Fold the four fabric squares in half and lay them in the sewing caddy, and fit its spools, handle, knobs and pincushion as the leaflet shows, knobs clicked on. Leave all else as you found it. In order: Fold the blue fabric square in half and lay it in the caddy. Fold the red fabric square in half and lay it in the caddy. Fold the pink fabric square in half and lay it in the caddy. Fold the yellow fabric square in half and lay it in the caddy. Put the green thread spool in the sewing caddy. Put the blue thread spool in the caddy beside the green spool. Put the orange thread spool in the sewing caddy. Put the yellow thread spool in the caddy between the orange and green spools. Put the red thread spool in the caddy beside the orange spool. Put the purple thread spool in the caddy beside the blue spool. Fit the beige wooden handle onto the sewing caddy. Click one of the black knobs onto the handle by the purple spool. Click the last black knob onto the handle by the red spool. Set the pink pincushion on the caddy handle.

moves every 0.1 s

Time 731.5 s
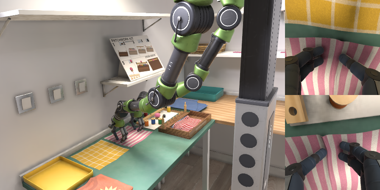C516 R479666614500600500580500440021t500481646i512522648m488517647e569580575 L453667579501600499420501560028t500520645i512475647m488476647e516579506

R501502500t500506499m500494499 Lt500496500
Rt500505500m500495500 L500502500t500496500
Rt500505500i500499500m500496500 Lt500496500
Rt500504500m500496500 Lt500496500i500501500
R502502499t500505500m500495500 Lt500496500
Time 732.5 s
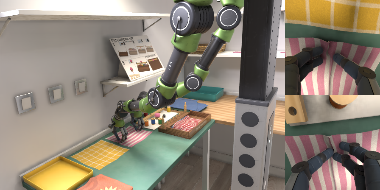C516 R479666614500600500580500440003t500494646i512521647m488506647e569580575 L453667579500600499420501560018t500509645i512474647m488475647e516579506

R501503500t500505500 Lt500495500
R501502500500500500500t500514493i500488496m500487494 Lt500495500
Rt500526482i500476491m500475487 L501503500t500495500
Rt500534472i500469485m500466479 Lt500494497i500506499m500506499
Rt500530476i500477489m500467480 Lt500481488i500519495m500518495
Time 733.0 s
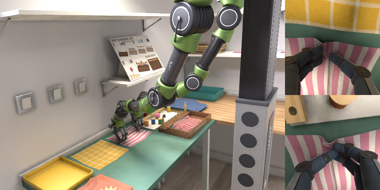C516 R479666614500600500580500440000t500503641i512508643m488507647e569580575 L453667579500600499420501560011t500502645i512474647m488474646e516579506

Ri500482491m500467480 L501502499t500471478i500530489m500529489
R501502500t500525480 Lt500473478i500529488m500529488
Lt500477482i500525489
L500501499t500480484
L500502499
hold
L500503499
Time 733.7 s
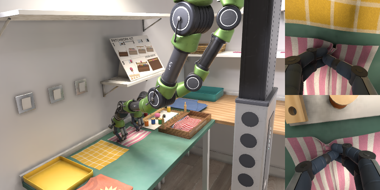C516 R479667614500600499580500440000t500504641i512506642m488507647e569580575 L453667579500600500420501560000t500491638i512483645m488483645e516579506

hold
hold
R501503500 L500502499
hold
hold
R501502500
hold
hold
L501503499
hold
L500502499
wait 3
R502501500 L501501499
R502499499 L501499499
R502496499 L502496498
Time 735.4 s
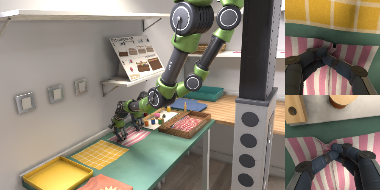C516 R479666614500600499580500440000t500504641i512506642m488507647e569580575 L453667579501600500420501560000t500491638i512483645m488483645e516579506

R503493498 L503492498
R503490497 L504488497
R504487497 L505485497i500525489
R503487497 L505486497
R503488498 L503487498
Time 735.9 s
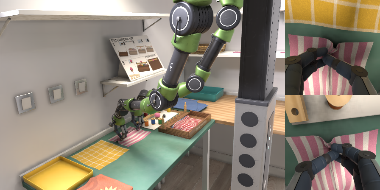C516 R480663613500600500580500440000t500504640i512506642m488506647e572582573 L454663579500600500420500560000t500491638i512483645m488483645e519581503

R502491498 L502490498
R501494499 L502493499501500500500
hold
L501497499m500524489
hold
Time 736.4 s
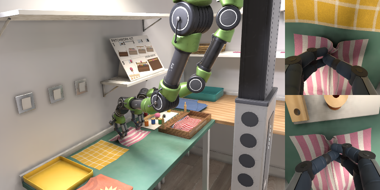C516 R480661613500600500580500440000t500504640i512505642m488505647e573582573 L455661578500600500420500560000t500491638i512483645m488484645e520582501

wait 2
R501499500
R501498499 L501499499t500479484
R502497499 L502498499
R503495498 L503495498m500525488
R505492497 L505493497t500479483
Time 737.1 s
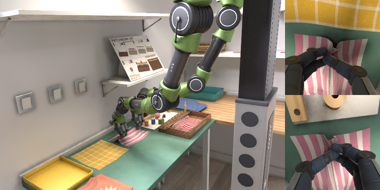C516 R481660613500600500580500440000t500504640i512505642m488505647e573582573 L455660578500600500420500560000t500491638i512483645m488483645e520582501

R506489495 L506490495i500526488
R508487494 L508487494
R508485493501500500500 L509485493499500501500
R509484493 L509483493
R509484493 L509484493
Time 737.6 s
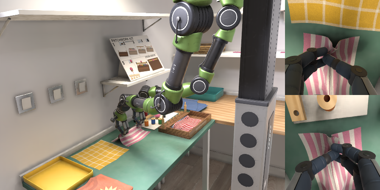C516 R483656611500600500580500440000t500504640i512505642m488505647e578584571 L457656576500600500420500560000t500491638i512483645m488483645e523584497

R509486494 L508485494
R507488495 L507488495
R506491496 L506491496
R504493497 L504494497
hold
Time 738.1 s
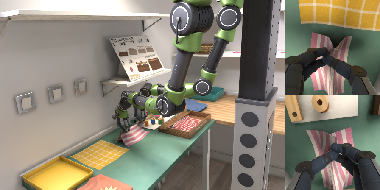C516 R486651609500600501580500440000t500504640i512505642m488505647e581586569 L460651574499600500420500560000t500491638i512483645m488483645e526586495

hold
hold
hold
R502496499 L502496498
R504493497 L504493497
R507488495500500501500 L507488495
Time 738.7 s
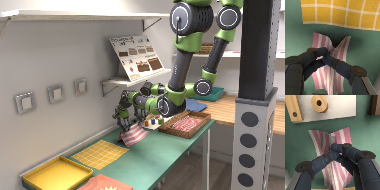C516 R486649608500600500580500440000t500504640i512505642m488505647e582586569 L461649574499600500420500560000t500491638i512483645m488483645e526586494

R510484492 L511484493
R513479490 L514479490
R516476488 L517475488
R519476486 L519475486500499499500
R520477485 L520476485
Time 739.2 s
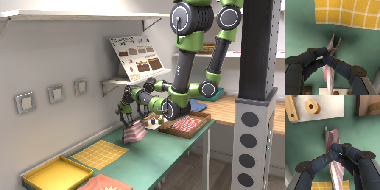C516 R491642604499600501580501440000t500504640i512505642m488505647e588588566 L466642570500600500420500560000t500491638i512483645m488483645e530588489

R522478484 L521478484
R523479484 L522479483500500500500
R524480483 L524480482
R525481482 L525481481
R525482481 L526481481
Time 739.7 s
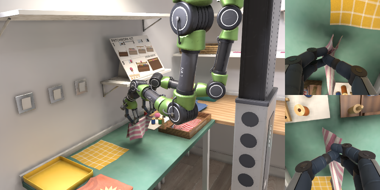C516 R501633597499600501580501440000t500504640i512505642m488505647e597590563 L476633563500600500420500560000t500491638i512483645m488483645e536590482

R526483480 L526483480
R527485480 L527485480
R527487480 L527487480
R527490480 L527490480
R527492480 L527492479
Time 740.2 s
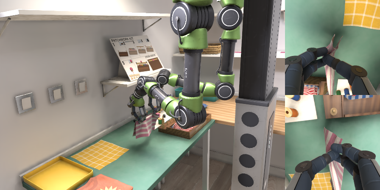C516 R512627589499600501580501440000t500504640i512505642m488505647e607591560 L486627555500600500420500560000t500491638i512483645m488483645e542591473

R528494479 L528494479
R528495479 L528495479
R529496479 L528496479
R529496479 L528496479
R526497481 L526497481
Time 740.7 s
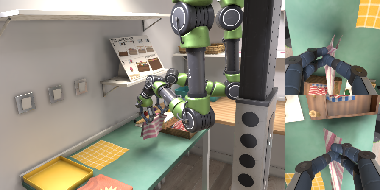C516 R523626581499600501580501440000t500504640i512505642m488505647e619590557 L497625547500600500420500560000t500491638i512483645m488483645e548590462

R523498483 L523498483
R518499487 L518499487
R513499491 L513499490
R508499494
R504500497
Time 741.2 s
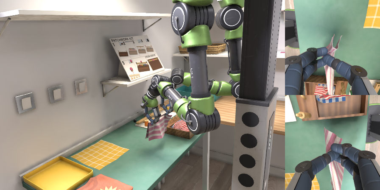C516 R529625576499600500580501440000t500504640i512505642m488505647e627589557 L503625542500600500420500559000t500491638i512483645m488483645e551589455

hold
L501500499
hold
hold
hold
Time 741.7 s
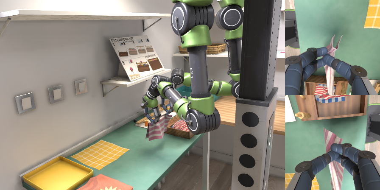C516 R529625576499600500580501440000t500504640i512505642m488505647e627589557 L503625542500600500420500560000t500491638i512483645m488483645e551589455

hold
hold
hold
B497495500
B492485500
B487474499
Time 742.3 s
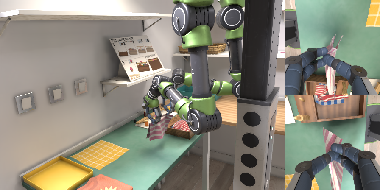C516 R532625578500600501580500440000t500504640i512505642m488505647e630589559 L506626543501600500420500560000t500491638i512483645m488483645e553589456

B482465499
B477456499
B473449499
B471445499
B471444499
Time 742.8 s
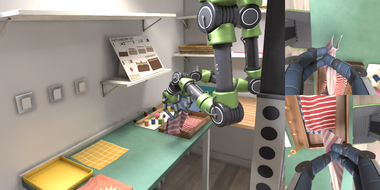C516 R560625591499600500580501440000t500504640i512505642m488505647e655589570 L534625557500600500420500560000t500491638i512483645m488483645e578589468

B471443499
B471444498
B472448498
B476453499
B480460499
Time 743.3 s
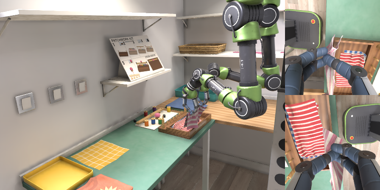C516 R587625605499600500580501439000t500504640i512505642m488505647e684589584 L561625571500600500420500560000t500491638i512483645m488483645e607589483

B484469499
B488479500
B494489500
hold
hold
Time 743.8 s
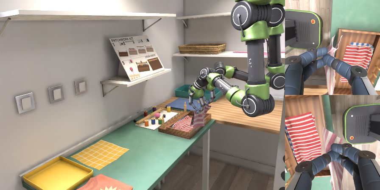C516 R597625609499600500580501439000t500504640i512505642m488505647e695589589 L571625575500600500420500560000t500491638i512483645m488483645e618589487

hold
hold
hold
hold
R504501501 L504501501
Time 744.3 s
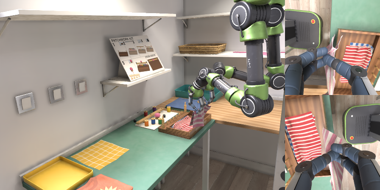C516 R597625610499600500579501439000t500504640i512505642m488505647e695589589 L571625576500600500420500560000t500491638i512483645m488483645e617589487

R506503503 L506503503
R510506507 L510506506
R513508510 L514508509
R517511513 L518512513
R519514516500499500500 L519514515
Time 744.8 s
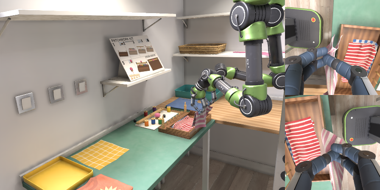C516 R601628612500600500580501439000t500504640i512505642m488505647e699588588 L575628578500600500420500560000t500491638i512483645m488483645e616589488

R518517516 L518516515
R516518514 L516517514
R512518512 L512518511
R508519509 L508519509
R504520507 L504520506
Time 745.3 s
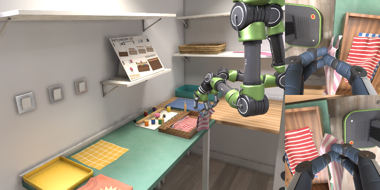C516 R607636618500600500580500440000t500504640i512505642m488505647e703587584 L581636584500600500420500560000t500491638i512483645m488483645e614590490

R499521505 L499521505
R493521507 L493521507
R488520509 L488520509
R485517512 L484517511
R483512513 L482513512
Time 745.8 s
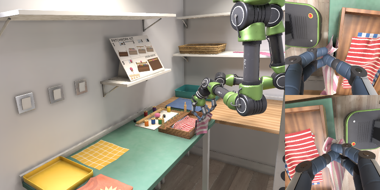C516 R603644622500600500580500440000t500504640i512505642m488505647e700588584 L577644588500600500420500560000t500491638i512483645m488483645e613590493

R481508514 L481509513
R480506515 L480505515
R479505516 L479504515
R478504516 L478504516
R478504516 L478505516
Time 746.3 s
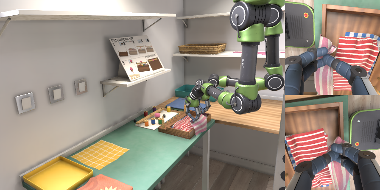C516 R594647628500600500580500440000t500504640i512505642m488505647e690590586 L569647594500600500420500560000t500491638i512483645m488483645e611591501

R479506515 L479506515
R480508515 L480507515
R481509514 L481509513
R484509512 L483510512
R486509510 L485509510
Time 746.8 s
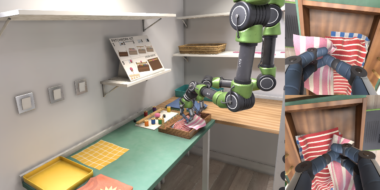C516 R586650634500600500580500440000t500504640i512505642m488505647e681591590 L561650600500600500420500560000t500491638i512483645m488483645e608591509

R489507508 L489507508
R492505505 L493505505
R496503503 L496503503
hold
hold
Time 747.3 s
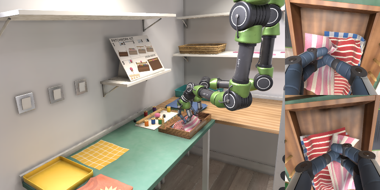C516 R584652636500600500580500440000t500504640i512505642m488505647e677591591 L558652602500600500420500560000t500491638i512483645m488483645e607590513

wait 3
L500499499
hold
hold
R500500500 L499500499
R498501501 L498501500
R496503502 L495503502
R494504504 L493505504
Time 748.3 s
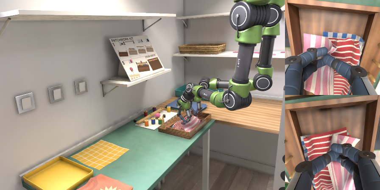C516 R583653637500600500580500440000t500504640i512505642m488505647e676591592 L557653602500600500420500560000t500491638i512483645m488483645e606590513

R492506505 L490506506
R490507507 L489507507
R489508508500500500500 L488509507500499500500
R490509508 L488509508
R490509508 L488509508
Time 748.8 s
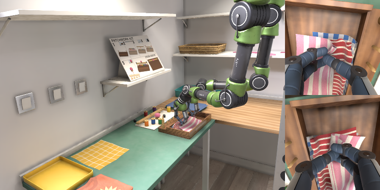C516 R579656640500600500580500440000t500504640i512505642m488505647e672591594 L552656606500600500420500560000t500491638i512483645m488483645e604589518

R490509507 L488510508
R490508507 L489509507
R491507506 L491508506
R494506505 L493505505
R496504503500500500500 L495503503
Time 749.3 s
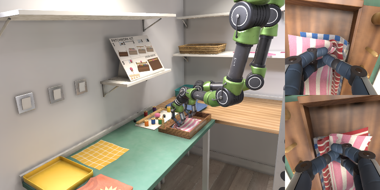C516 R575660643500600500580500440000t500504640i512505642m488505647e667590596 L548660609500600500420500560000t500491638i512483645m488483645e601588522

R498502502 L497502501
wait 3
R501499499t500524481i500485492 L501499499t500480484i500525488m500525488
Rt500514489i500491496m500479487 Lt500490492i500519492m500519492
R501498499t500492501i500505502m500499496 L502498498t500513503i500506498m500506498
R502497498t500476505i500514504m500514499 L502497498t500527507i500497501m500497501
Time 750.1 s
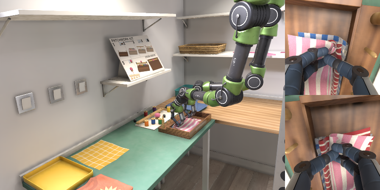C516 R575660643500600500580500440000t500502639i512508643m488504645e666590596 L548660609500600500420500560000t500496639i512486644m488487644e601588523

R502496498t500473506i500515504m500518500 L503496497501500501500t500531507i500494501m500494501
R503496498t500472506m500520501 L503496497t500523505i500492502
R502497498t500489502m500509501 L504497497t500511501i500496501
R502497498t500498500 L503497498t500503501m500498501
R501497498m500499500 L502497499
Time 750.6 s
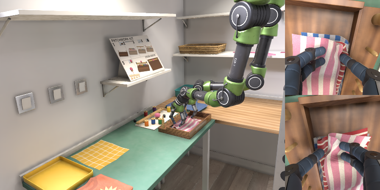C516 R575659643500600500580500440029t500476646i512521647m488523646e667590596 L549659608499600501420499560026t500522645i512479646m488479646e602589521

Rt500502500m500499500
R501498499 L501498499
Rt500501500
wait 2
R501497499 L501497499
R501494499 L501494498500501499500
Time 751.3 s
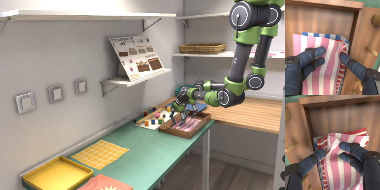C516 R576658642500600500580500440027t500477646i512521647m488522646e667590596 L549658608499600501420499560027t500522646i512479646m488478647e602589521

R501488499 L502489498
R501483498501500500500 L503483497
R502478497 L504478496
R503474496 L506474495
R505472496 L507472494
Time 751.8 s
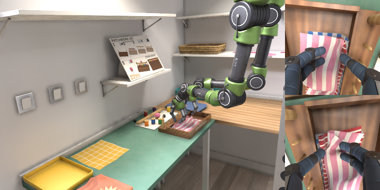C516 R576652642500600501580500440027t500477646i512521647m488522646e669590595 L550652607500600501420500560027t500522646i512479646m488478647e603589519

R507472495 L508472494
R508474494 L508474494
R508477494 L508478494
R506482495 L507483495
R505488496 L505488496
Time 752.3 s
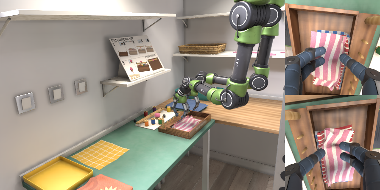C516 R578643640500600501580501440027t500478646i512521647m488522646e672591594 L552643605500600501420500560027t500522646i512479646m488478647e604590516

R503493497
L501496499
hold
hold
hold
hold
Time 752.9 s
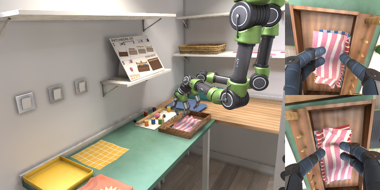C516 R579640639500600500580500440027t500477646i512521647m488522646e672591593 L553640605500600500420500560027t500522646i512479646m488478647e605590516

Rt500511501i500498502m500497502
Rt500527501i500497506m500494506
Rt500546494i500493508m500490508
Rt500553483i500488506m500493507
Ri500489503m500492503
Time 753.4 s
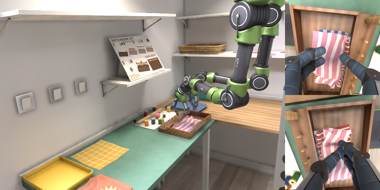C516 R579640639500600500580500440000t500519645i512521656m488521656e672591593 L553640605500600500420500560027t500522646i512479646m488478647e605590516

Ri500491500m500493500
Rt500513491i500495500m500491499
Rt500510492i500487495m500484495
Rt500499497i500483484m500482484
Rt500487500i500482466m500485466
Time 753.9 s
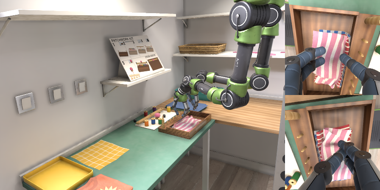C516 R579640639500600500580500440000t500520643i512517651m488517651e672591593 L553640605500600500420500560027t500522646i512479646m488478647e605590516

Rt500482501i500491457m500490457
Ri500497464m500498464
Rt500484505i500503478m500502481
Rt500483510i500501489m500501486
Rt500482512i500500492
Rt500473514i500499490m500499492
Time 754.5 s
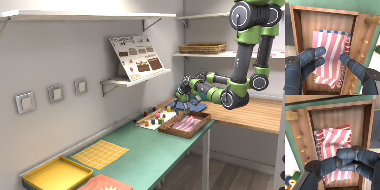C516 R579640639500600500580500440000t500525627i512514620m488515620e672591593 L553640605500600500420500560027t500522646i512479646m488478647e605590516

Rt500474514i500498490
Rt500473515
Rt500471518i500499492m500499495
Rt500470519m500500495
Rt500469520
Rt500469521
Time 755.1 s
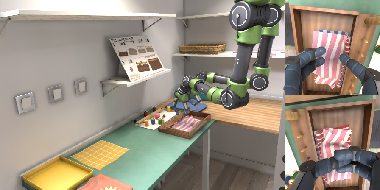C516 R579640639500600500580500440000t500520623i512510617m488511617e672591593 L553640605500600500420500560027t500522646i512479646m488478647e605590516

Rt500469521i500500493m500501495
hold
Rt500469521
Rt500469521
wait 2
Ri500502497m500503499
Rt500456525i500511513m500513514
Rt500431528i500536529m500537529
Rt500416524i500555529m500554529
Rt500417518i500566520m500562520
Rt500447495m500537502
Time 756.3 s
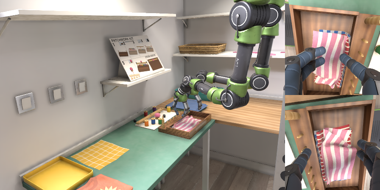C516 R579640639500600500580500440106t500440651i512564649m488563649e672591593 L553640605500600500420500560027t500522646i512479646m488478647e605590516

Rt500476493i500519497m500519497
Rm500508498
Rt500496498
Rt500507500i500492500m500491500
R501500499t500512500i500488500m500488500 L501500499
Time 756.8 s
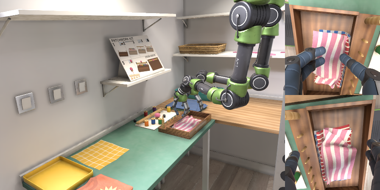C516 R579640639500600500580500440126t500426646i512573647m488573647e672591593 L553640605500600500420500560027t500522646i512479646m488478647e605590516

R501500499499500499500t500511500i500489500m500489500 L501501499
R502501498t500510499i500490499m500490499 L502502499
R502502498499500498500t500511499i500490499m500489499 L502503499
R502503497499501498500t500511500i500489500m500489500 L502504499
R502503496498501498500t500512500i500488500m500488500 L502504499
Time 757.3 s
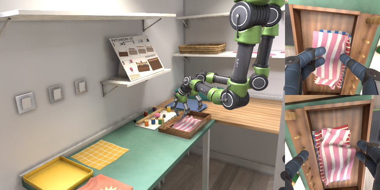C516 R580641639502600499580498440089t500446645i512553647m488552647e672591594 L554642604500600500420500560027t500522646i512479646m488478647e605590516

R502504496498501498500t500512500i500488500m500488500 L502505499
R502504496498500497500t500512500i500488500m500488500 L502505499
R502504496498500497500t500512500i500488500m500488500 L502505499
R502503496t500512500i500488500m500488500 L502504499
R502503496498501498500t500512500i500488500m500488500 L502504499
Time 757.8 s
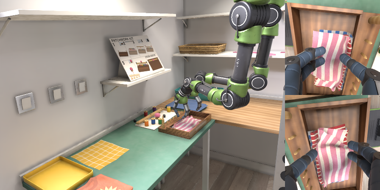C516 R580643637505600496579493439054t500464646i512535647m488535647e670590594 L554644604500600501420500560027t500522646i512479646m488478647e605590515

R502503496498501498500t500512500i500488500m500488500 L502505499
R502503496498501497500t500512500i500488500m500488500 L502505498
R502504496498501497500t500512500i500488500m500488500 L502505499
R502504496t500512500i500488500m500488500 L502505499
R502504496498500498500t500511500i500488500m500489500 L502505499
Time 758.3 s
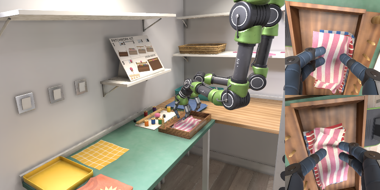C516 R581645636509599494578489439019t500482646i512518647m488518647e669590595 L555646604500600500420500560027t500522646i512479646m488478647e605590515

R502504496498500497500t500510497i500492498m500492498 L502505499
R502503496t500503500i500497500m500497500 L502504499
R502503496498501497500t500508497i500494498m500494498 L502504499499500500500
R502503497t500517491i500486494m500486494 L502505499
R502504497498501498500t500502499i500498499m500498499 L502505499
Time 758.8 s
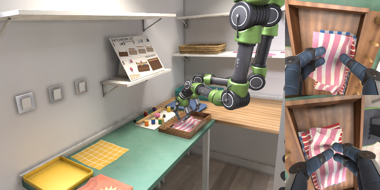C516 R581646635512599491577485438000t500494642i512508645m488508645e668590595 L555648604500600500420500560027t500522646i512479646m488478647e605590515

R502504496498501498500t500494503i500503502m500503502 L502505499
R502504496498501497500m500506503 L502504499
R502503496 L502505499
R502503496499500497500 L502505499
R502503496498500497500 L502505499
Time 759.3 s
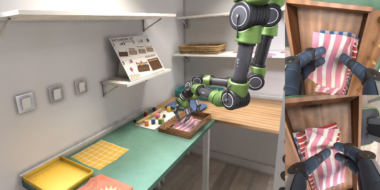C516 R582648633516598489576481438005t500488645i512511646m488511646e667590596 L556650604500600499420501560027t500522646i512479646m488478647e605590515

R502504497 L502505499
R502504497498501498500 L502505499
R502504497498501498500 L502505499
R502504496498501497500 L503504499
R502504496 L502504499
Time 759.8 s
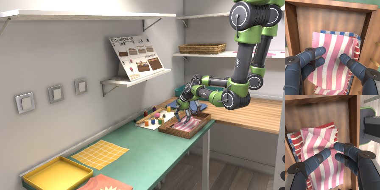C516 R583650632519597485575476438005t500488645i512511646m488511646e665590596 L556653604500600500420501560027t500522646i512479646m488478647e606590515

R502504496499501497500 L502505499
R502503496499501497500 L502505499
R502503497498501497500 L502505499
R502503497 L502505499
R502504497498500498500 L502505499
